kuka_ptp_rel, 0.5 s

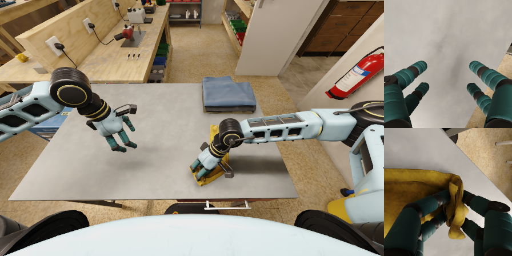R joints 85 43 -109 128 -86 54 133, 269 -28 151, -27 38 -88, -51 72 47, 3, tips 18 -1 129, 19 18 130, -19 12 131, -19 -7 129. L joints 71 75 -65 133 95 -91 77, 357 229 266, 0 -14 -99, -94 -34 5, 58, tips 19 37 131, 19 -37 131, -19 -37 131, -19 38 131. Torso joints 694. Base. Head 0 55. Camera 125 1 662, 57 0 -82, 0 -100 0

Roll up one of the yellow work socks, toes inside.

R: PTP_REL {A1 1.29, A2 -0.33, A3 0.09, A4 0.47, A5 -0.46, A6 1.60, A7 1.57}
R: GRIP(66.4)
R: SET_thumb({thumb_x 0.0, thumb_y -56.3, thumb_z 12.9})
R: SET_index({index_x 0.0, index_y 54.1, index_z 18.8})
R: SET_middle({middle_x 0.0, middle_y 63.3, middle_z 22.8})
R: SET_ring({ring_x 0.0, ring_y -63.3, ring_z 21.8})
L: GRIP(58.3)
